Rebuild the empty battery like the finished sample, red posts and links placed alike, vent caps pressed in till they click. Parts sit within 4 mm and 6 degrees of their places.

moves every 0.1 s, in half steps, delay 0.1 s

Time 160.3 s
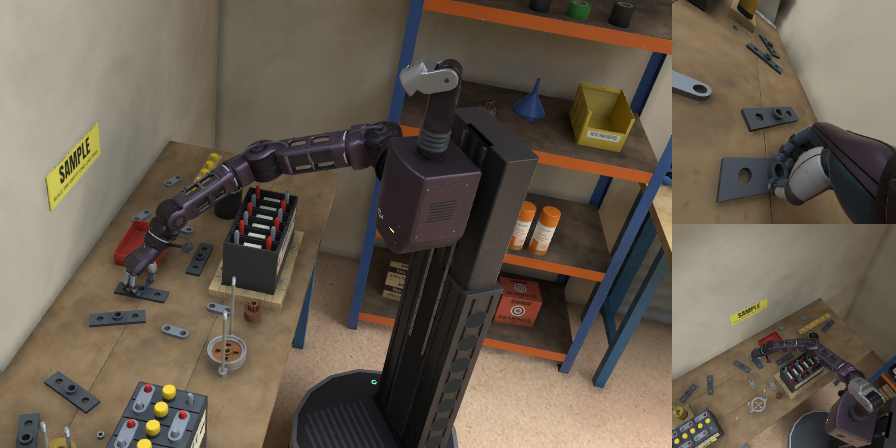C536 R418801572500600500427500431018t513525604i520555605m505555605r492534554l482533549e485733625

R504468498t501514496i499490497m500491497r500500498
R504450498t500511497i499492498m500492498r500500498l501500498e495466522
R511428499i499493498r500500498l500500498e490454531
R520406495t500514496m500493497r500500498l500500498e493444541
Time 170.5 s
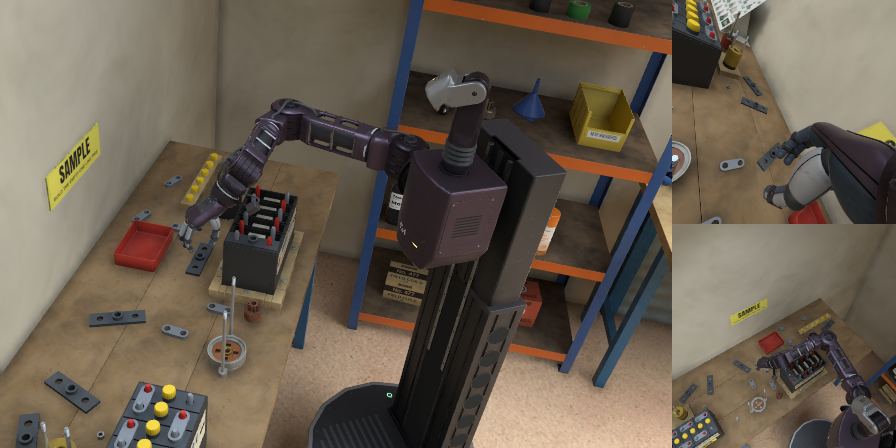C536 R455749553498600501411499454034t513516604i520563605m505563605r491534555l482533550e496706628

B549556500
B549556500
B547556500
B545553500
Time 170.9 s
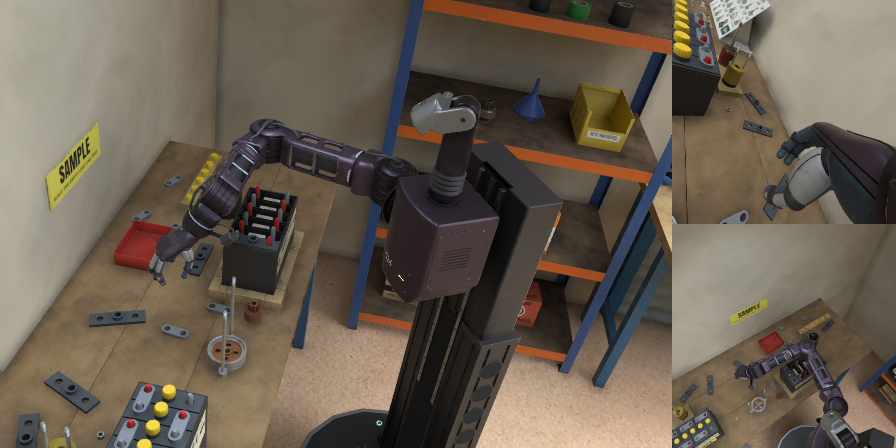C536 R445749524498600501411499454034t513516604i520563605m505563605r491534555l482533550e486706600

B542549500
B540546500
B536541500
B532536500
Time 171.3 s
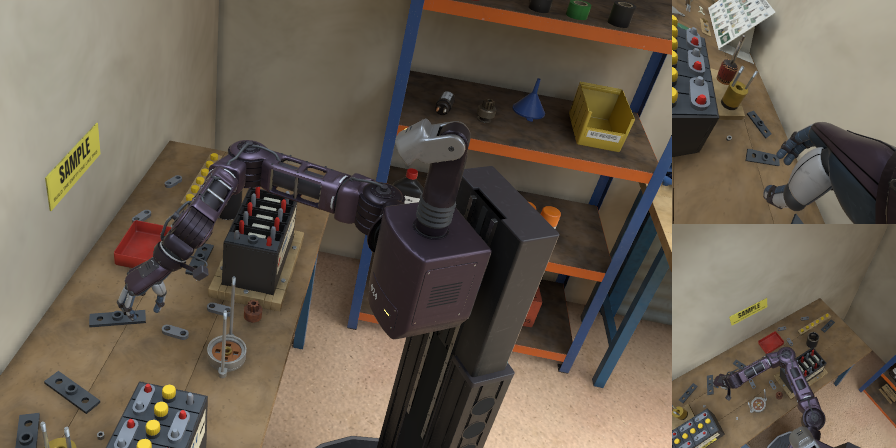C536 R436749498498600501411499454034t513516604i520563605m505563605r491534555l482533550e477706574

B526530500
B520523500
B513516500
B507509500
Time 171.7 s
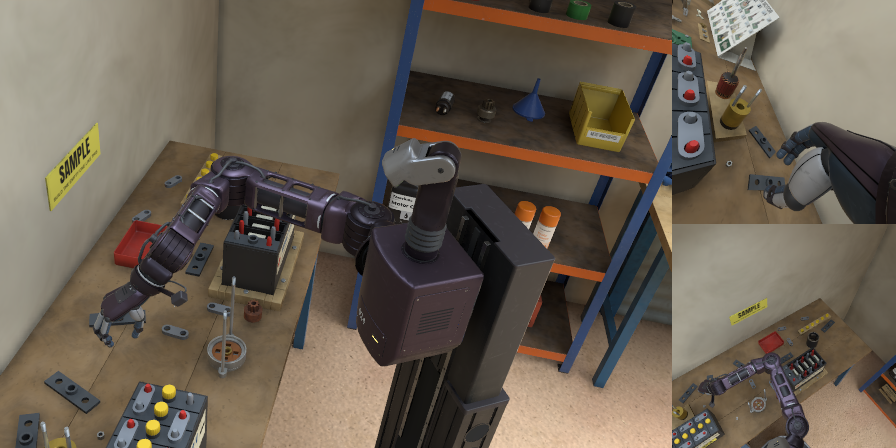C536 R430749482498600501411499454034t513516604i520563605m505563605r491534555l482533550e472706558

hold
hold
hold
hold
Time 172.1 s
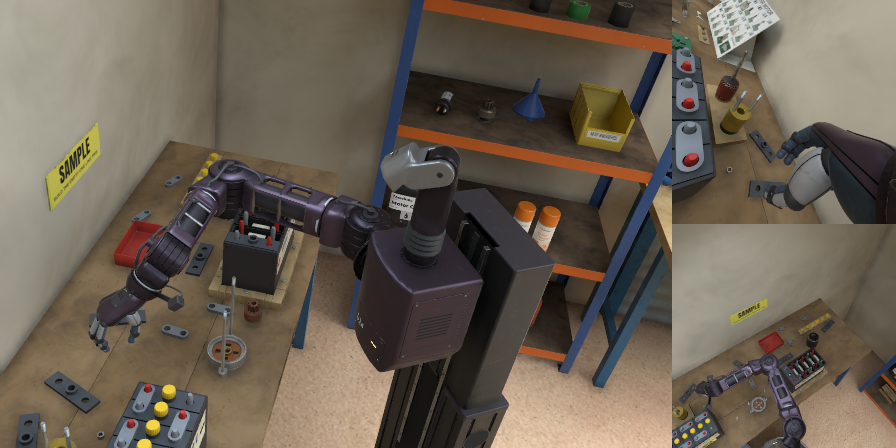C536 R430749480498600501411499454034t513516604i520563605m505563605r491534555l482533550e471706555

hold
hold
hold
hold
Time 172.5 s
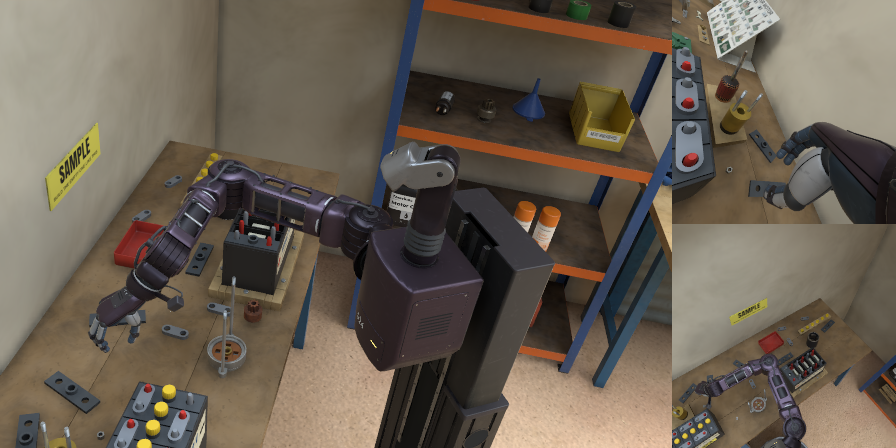C536 R430749479498600501411499454034t513516604i520563605m505563605r491534555l482533550e471706555

R477518508500508500500
R450538521500516500500
R428556530500522500500
R420558533500524500500
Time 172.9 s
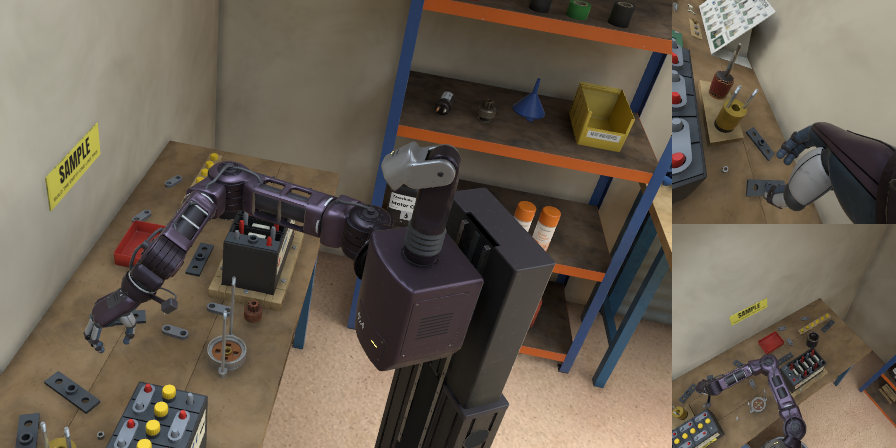C536 R425752481499600501409499458034t513516604i520563605m505563605r491534555l482533550e470707555

R419562534500526500500
R422566532500526500500
R430576530498526501500
R441580525498524501500
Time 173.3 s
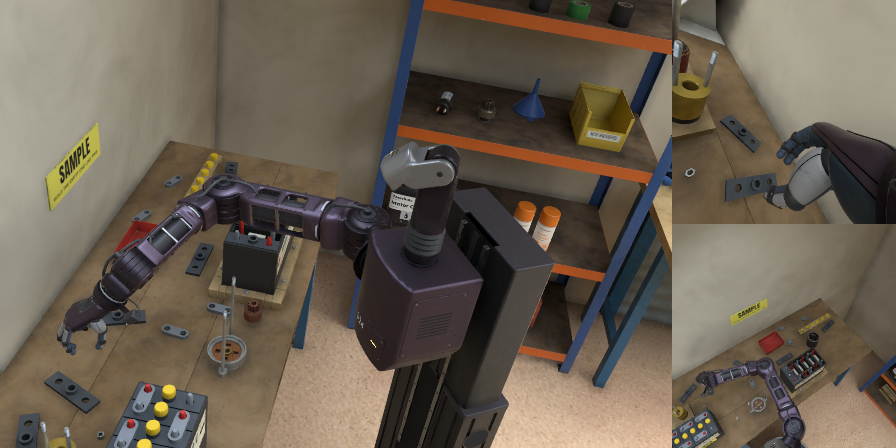C536 R410764488500600501403500474034t513516604i520563605m505563605r491534555l482533550e469713550

R458584518498522501500e493536461
R472578511501520502500
R487564506501516502500
R496550502501512502500
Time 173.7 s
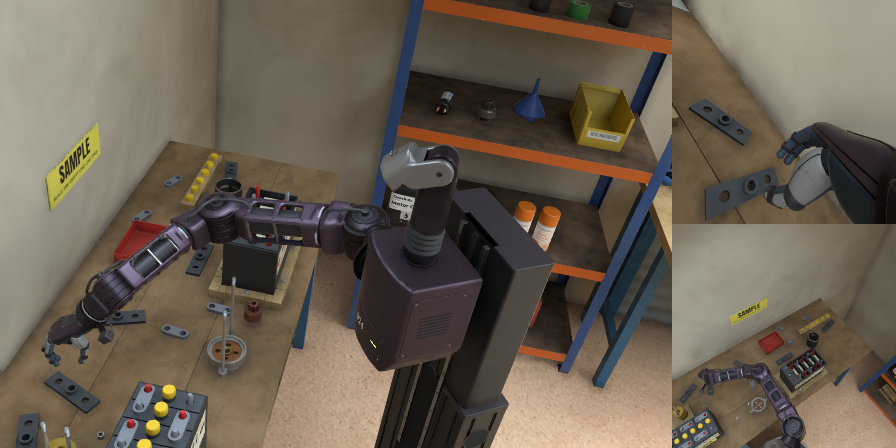C536 R400780492501600500401501489034t513516604i520563605m505563605r491534555l482533550e468720543

R500532500499508503500
R502520499
R502508499
R502504499
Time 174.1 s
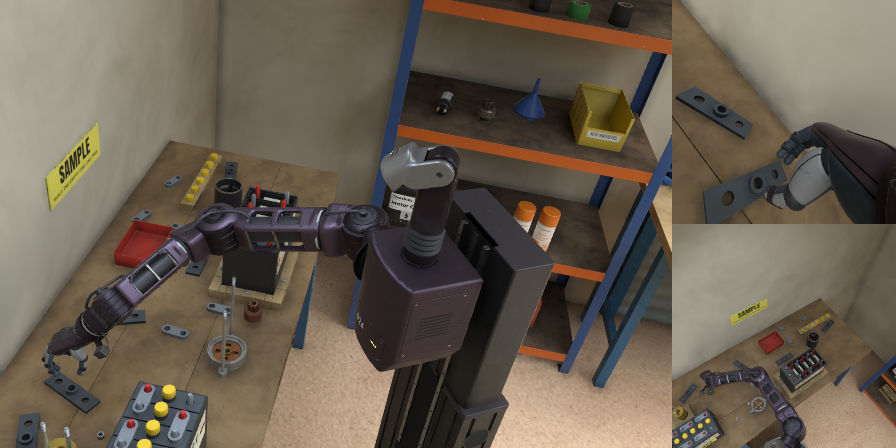C536 R399788492500600500400500495034t513516604i520563605m505563605r491534555l482533550e468725540

hold
hold
hold
R504516498
R504534500502500499500
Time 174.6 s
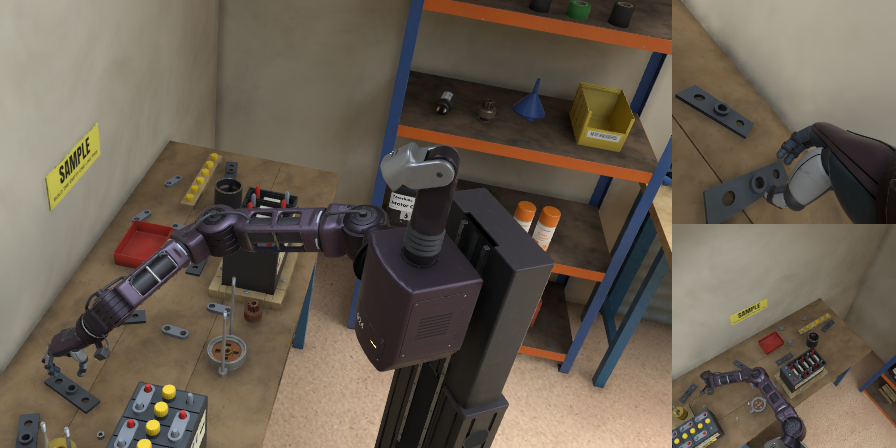C536 R399789492500600500400500495034t513516604i520563605m505563605r491534555l482533550e468725540

R504548500
R504548498
R504542498
R502532499
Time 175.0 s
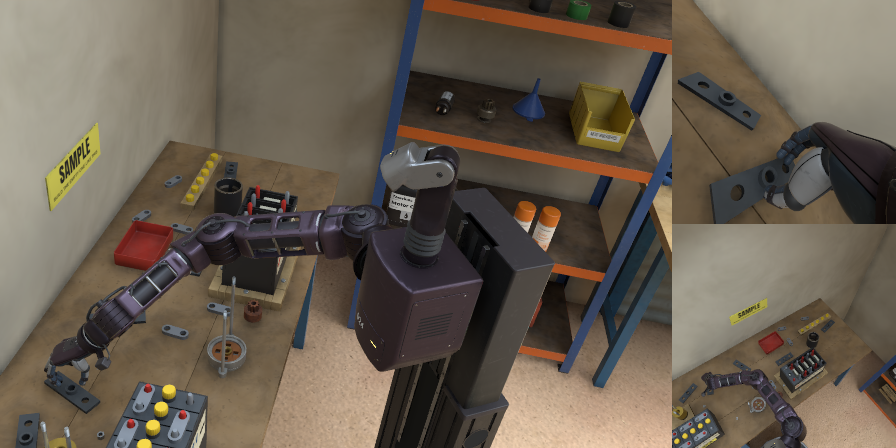C536 R399797492500600501400500495034t513516604i520563605m505563605r491534555l482533550e469729537

R502518499
hold
hold
hold
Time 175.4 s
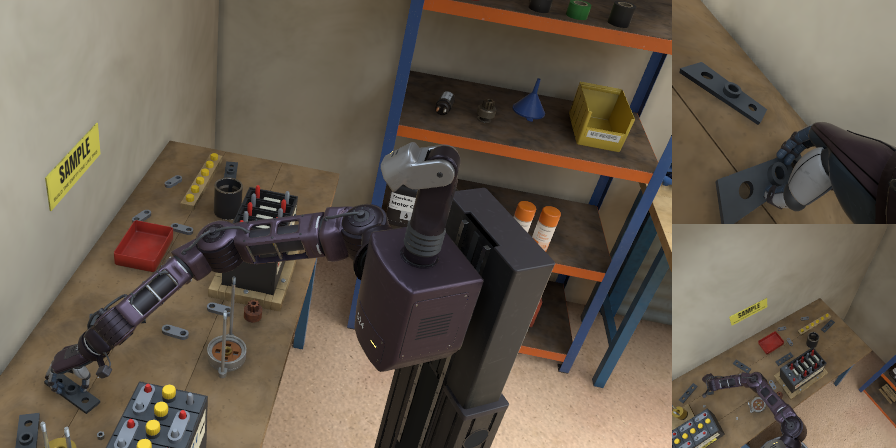C536 R399801492500600500400500495034t513516604i520563605m505563605r491534555l482533550e470732535

Rt500506500i500494500m500494500
Rt500512500i500488500m500488500
Ri500488500m500488500
Rt500504499i500498499m500498499
Rt501509497i499498498m500497497r500500499l500500498
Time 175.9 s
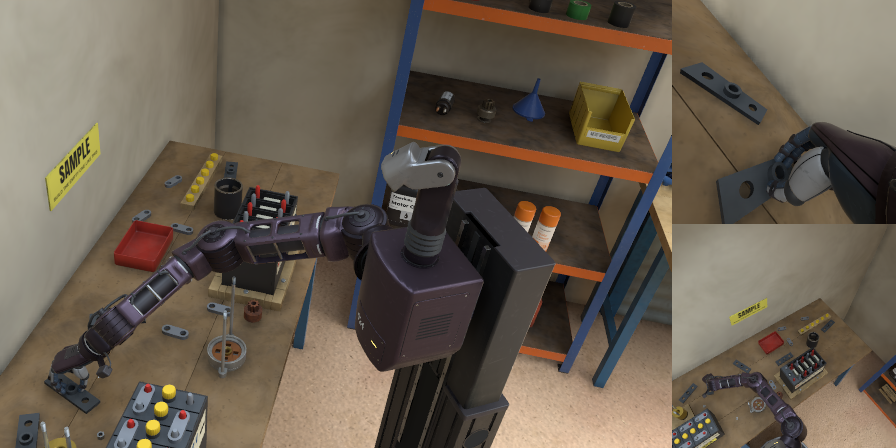C536 R399801492500600500400500495020t513523605i520554606m505555606r491534555l482533550e470732535

Rt501516494i499495497m500494496r500500497
R503500501t502518494i499493498m499492497l501500498
R502492499i499492498m499491497l501501498
R502480499500498500500t501516495r500500498
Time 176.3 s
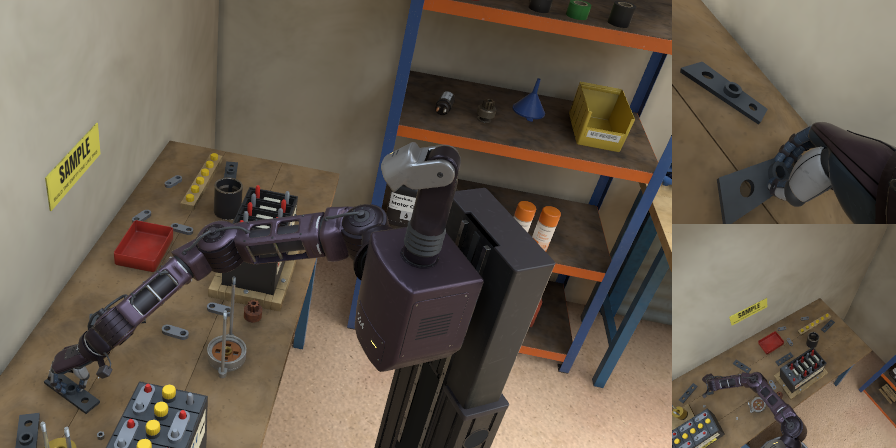C536 R399801492500600500400500495018t513525604i520554604m505556604r491534553l482533548e470732535

R502458499500490500500i499491498m500491497r500500498l500500498
R504438500500478500500r500500498l500500498e494460534
R507418501500468500500
R512408501500462500500r500500498l500500498
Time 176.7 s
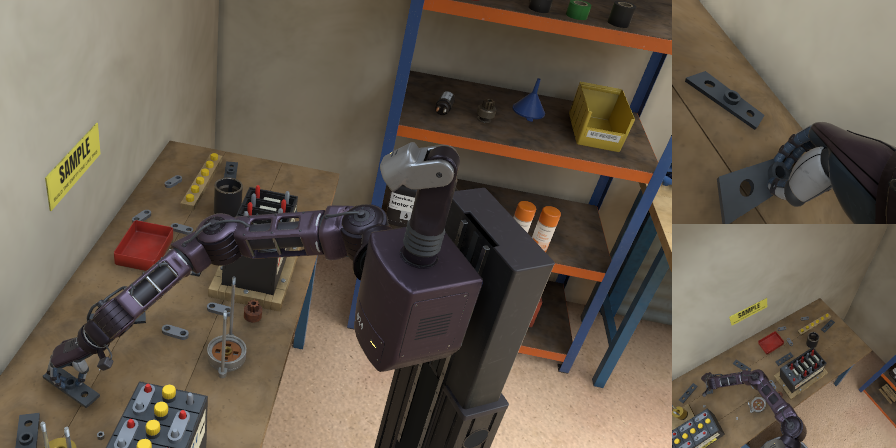C536 R399795492500600501401500488017t513525604i520554605m505555605r492534551l482534546e469728539

R516404501500460500500
R522402501500458500500
R528404502499458498500r500501498l500501499
R535406504499458498500
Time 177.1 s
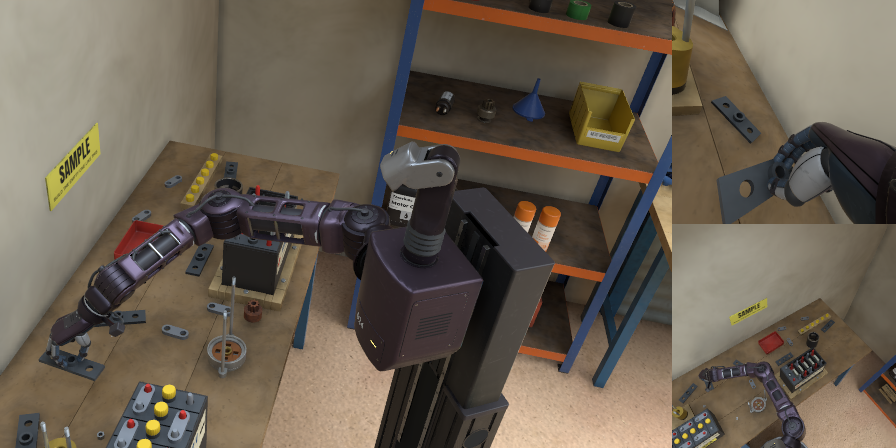C536 R402777493500600501407500463017t513525604i520553605m505555605r492534549l482534544e469718549

R542408505499458498500
R546412505500458500500e517456545
R552414507500458500500e518464542
R556418507500458500500e520468542
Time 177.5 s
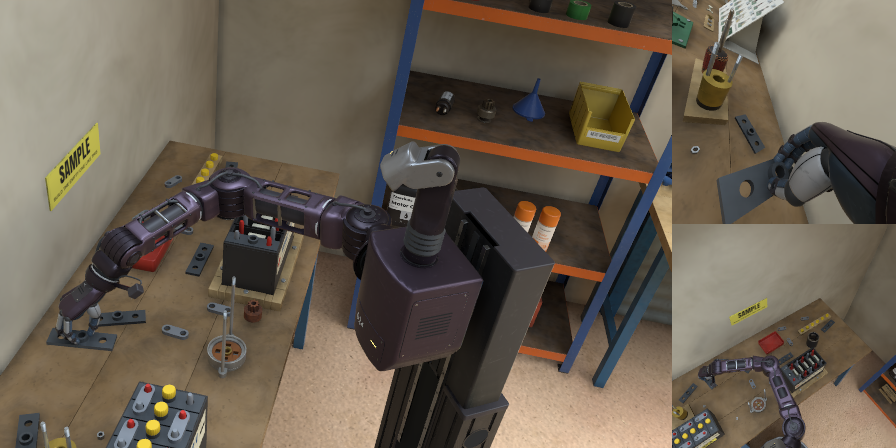C536 R409760494500600500421500439017t513525604i520553605m505555605r492534548l482535544e472711558

R561422507499458498500
R563422508499458498500
R565422507499458498500
R565424507502458499500
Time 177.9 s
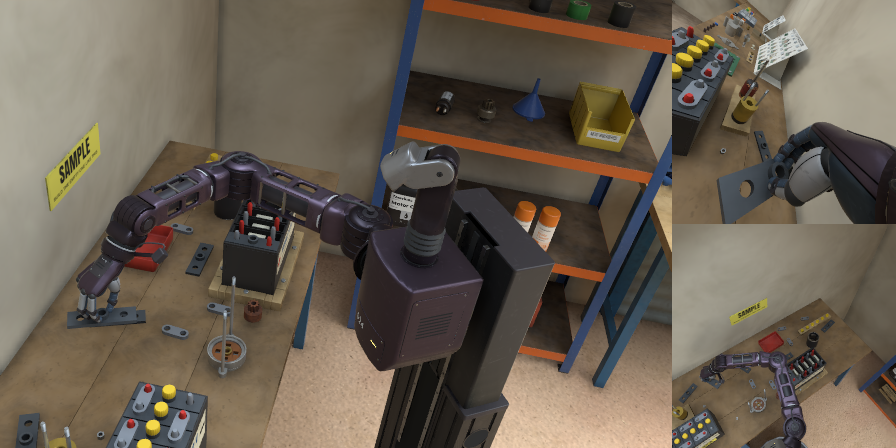C536 R420745495499600500441500419017t513525604i520553605m505555605r492534548l482535544e476705565

R562424506502460499500
R555430505501462497500
R537452503499474498500
R518478500
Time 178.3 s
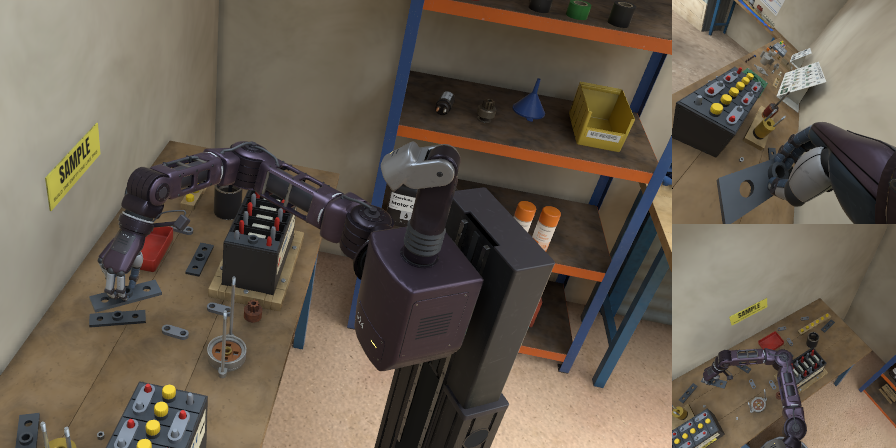C536 R431730497499600500464500407017t513525604i520553605m505555605r492535548l482535544e478701569

hold
hold
hold
hold
hold
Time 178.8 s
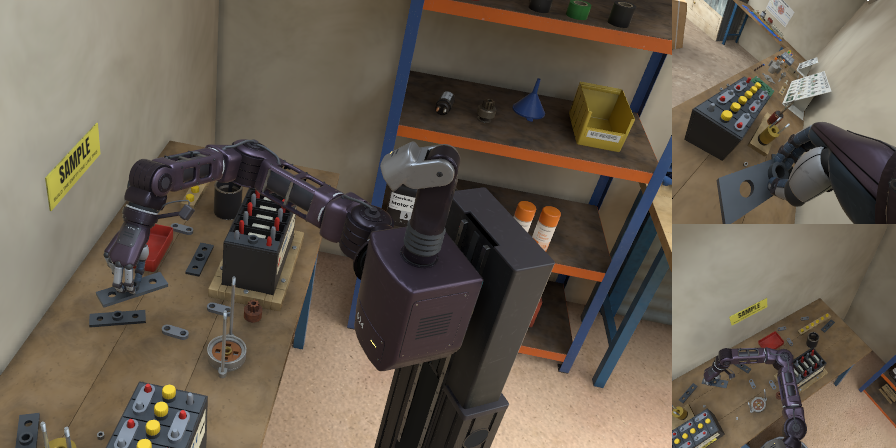C536 R433728497500600500469500405017t513525604i520553605m505555605r492535548l482535544e479701570

R501500497
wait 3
B500500497
B499500490
B499500478
B498500466
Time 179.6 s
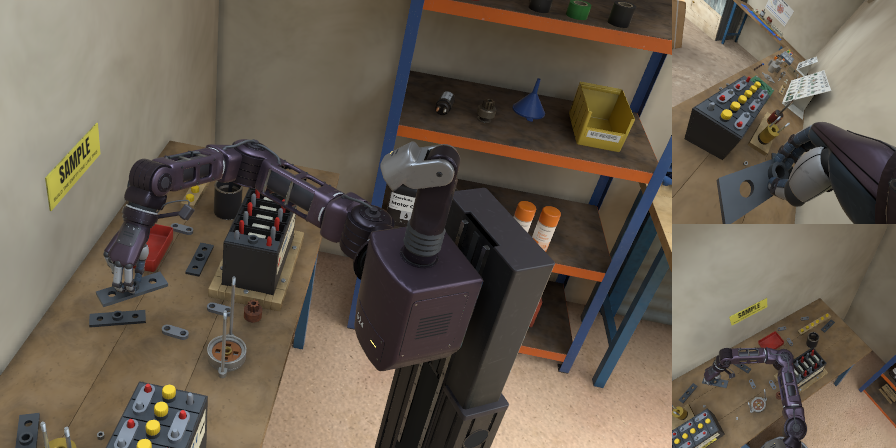C536 R433728499500600500468500405017t513525604i520553605m505555605r492534548l482535544e480701571

Rt500516495r500501499l500501499 B497500454
B496500445
R504498500 B496501436
B496501428
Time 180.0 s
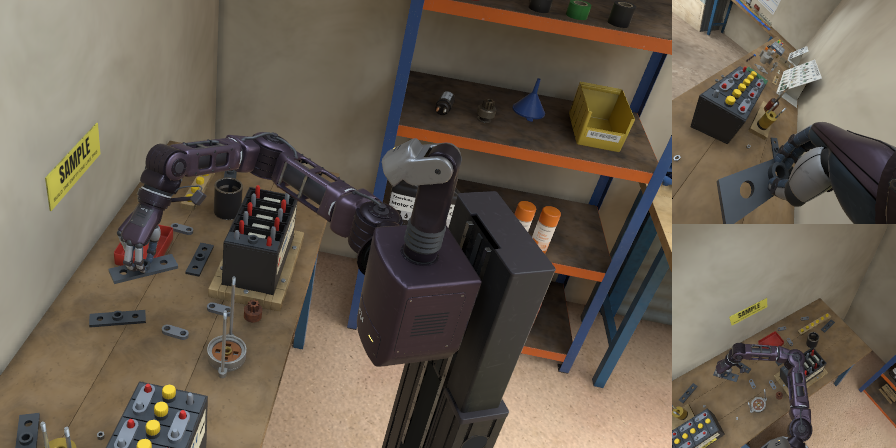C536 R436728516500600500457500410017t512525604i520553605m505555605r492535547l481535543e490701582

B496501422
B496500419
B495500417
B495501418
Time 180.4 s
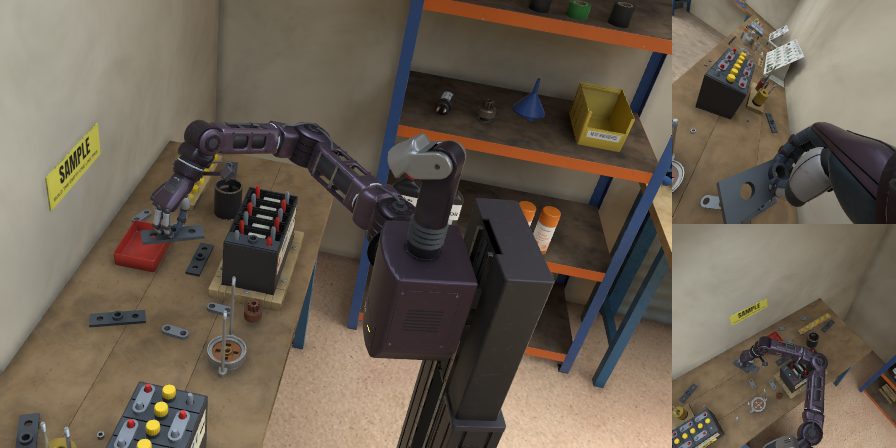C536 R445728546500600500438500421017t512524604i520553605m505555605r492535547l481536543e513701598

B495501419
B495501422
B496500427
B496500435
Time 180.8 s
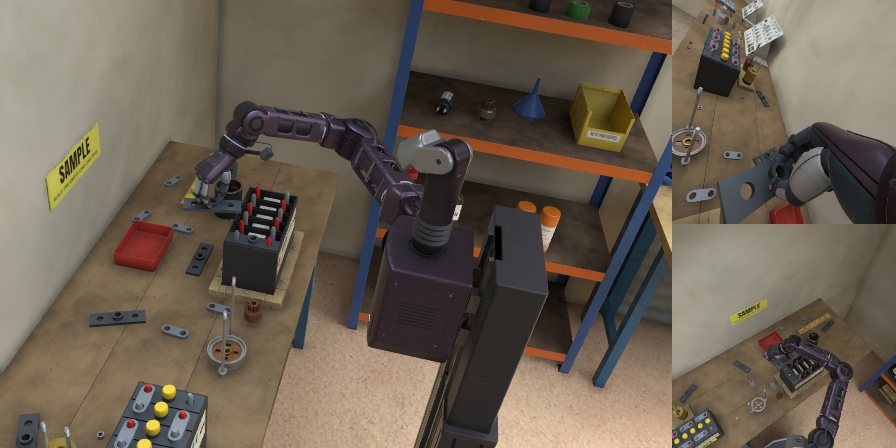C536 R463728574500600500422500438017t512524604i520553605m505555605r492535547l481536543e540701609

B497500444
B497501454
B498501465
B499500477
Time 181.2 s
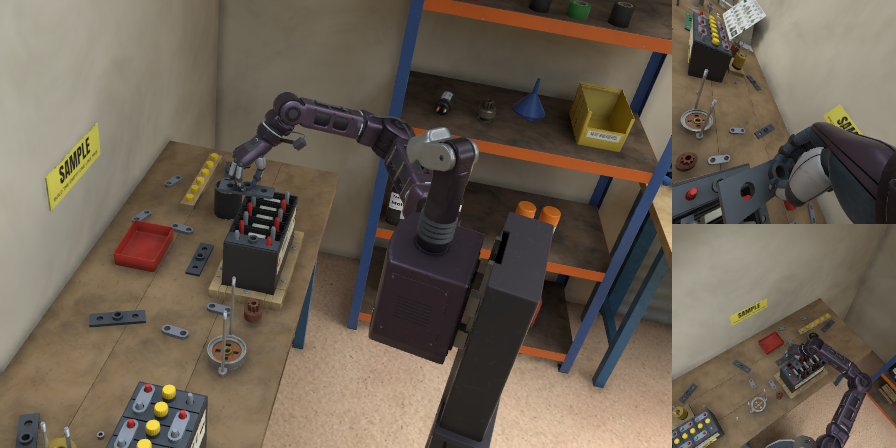C536 R479728592500600500413500451017t512524604i520553605m505555605r492535547l481536543e561701614

Rt502516495i498491497r500501500 B500500489
hold
hold
hold
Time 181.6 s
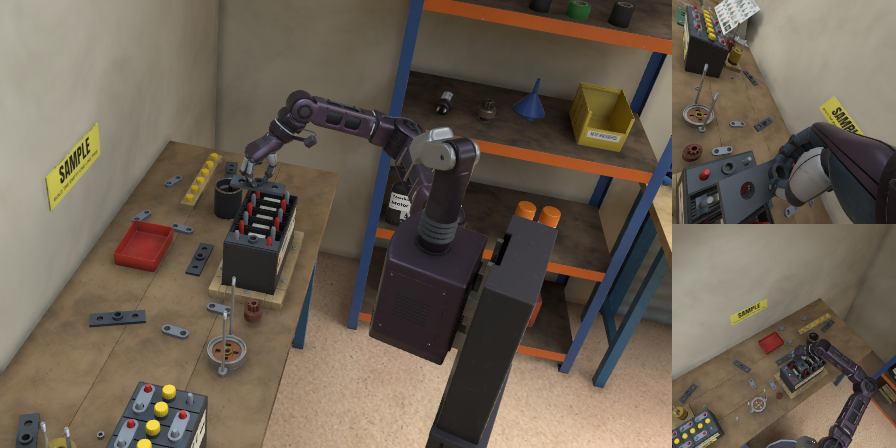C536 R483728596500600500411500455017t512524604i520553605m505555605r492536547l481536543e567701614

hold
hold
R501502497
R501512497e502514499
R501530497e500532500
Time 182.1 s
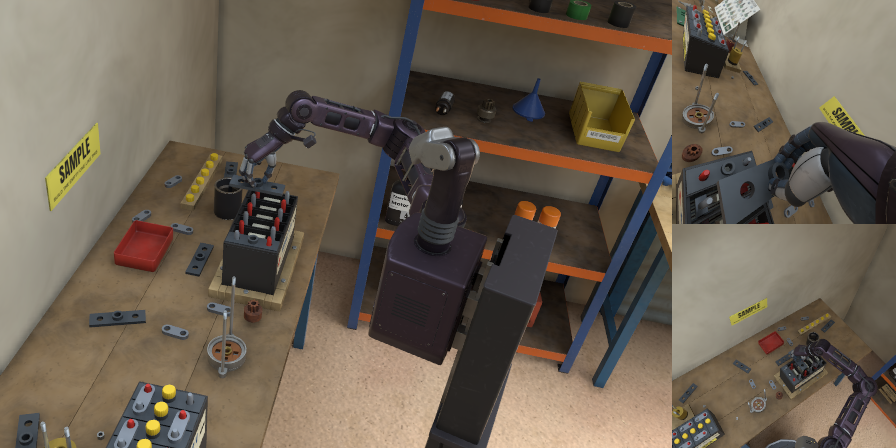C536 R483728596500600500411500455017t512524604i519553605m505555605r492536547l481536543e567701614

R501546497e500548500
R499554498e500552500
R501556497e503554501
R501546497e503550501
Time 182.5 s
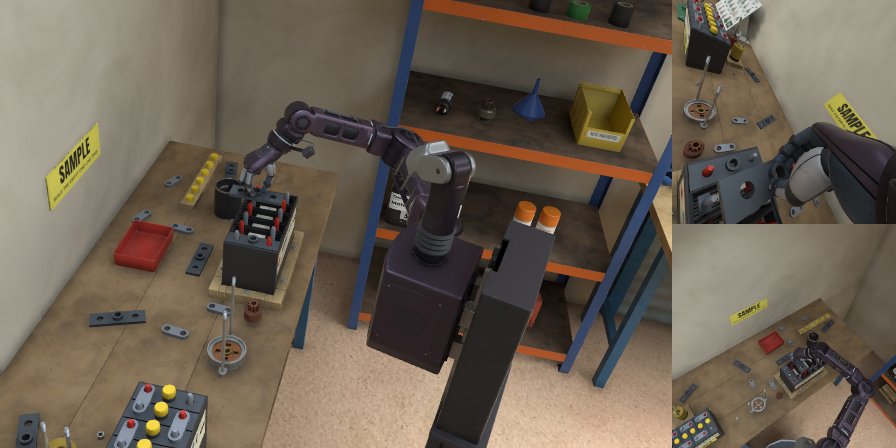C536 R483737596500600500411500455017t512524604i519553605m505555605r492536547l481536543e567709614

R501530497e500538500
R501514497
hold
hold
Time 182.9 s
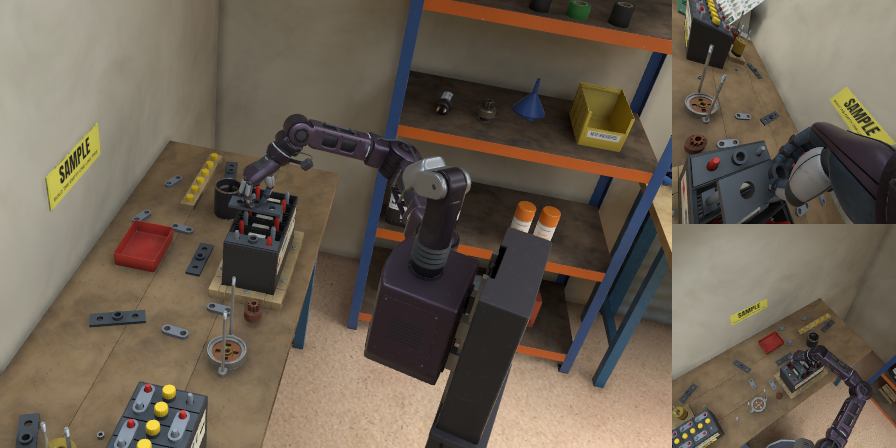C536 R483744596500600500411500455017t512524604i519553605m505555605r492536547l481536543e567716614

hold
hold
R505512491500498500500
R508522485
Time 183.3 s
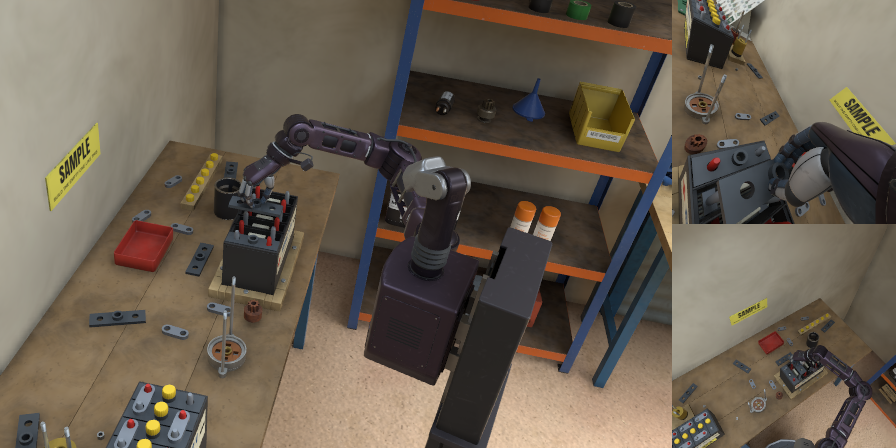C536 R483743596500600500411500455017t512524604i519553605m505555605r492536547l481536543e567716614

R509528487500496500500
R507524490
R502520495
R500518496
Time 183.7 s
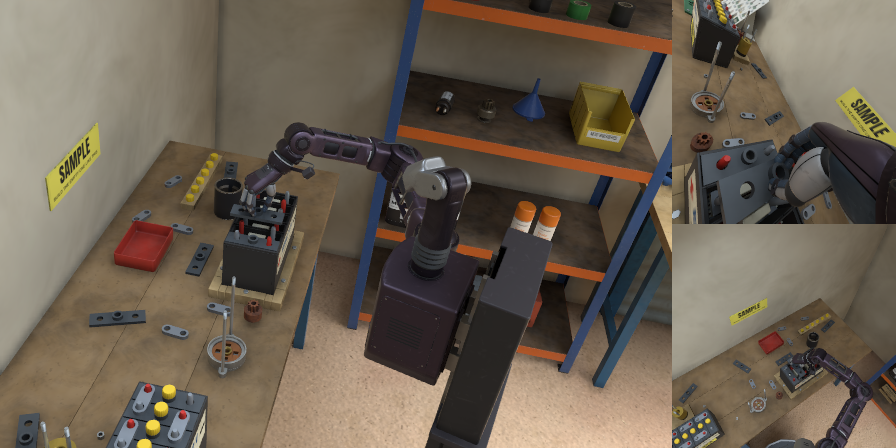C536 R485749594500600500412500453017t512524604i519553605m505555605r492536547l481536543e568718615

R501514497
R501510497
R501506497
R501504497
